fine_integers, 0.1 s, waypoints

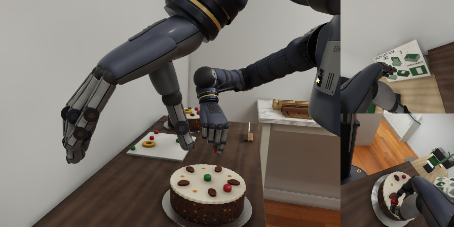R 360 -92 132, 0 -1 -100, -34 94 -1, 6, tips 15 32 125, 15 62 126, 7 44 67, -10 41 60, -21 41 54. L 458 405 330, 0 0 -100, -95 -31 0, 96, tips 15 12 123, 21 -106 124, 4 -106 125, -13 -107 122, -28 -104 102. Base. Camera 371 680 440, 16 -95 -26, -98 -17 1
35987,-9241,13249,-5484,30921,-113,594,1490,3208,12467,1524,6184,12593,654,4420,6675,-960,4120,5954,-2115,4051,5412,45757,40490,33020,-25403,18461,-35,9600,1509,1198,12309,2107,-10567,12423,400,-10621,12529,-1251,-10689,12155,-2812,-10439,10221,0,0,0

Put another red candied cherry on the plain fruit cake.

33556,-5224,13086,-5673,30894,-69,0,1511,4029,12269,1626,5391,12383,644,4413,6654,-970,4140,5938,-2081,4048,5401,45807,40454,33041,-25373,18512,-2,9600,1509,1198,12309,2107,-10567,12423,400,-10621,12529,-1251,-10689,12155,-2812,-10439,10220,1,-2,0
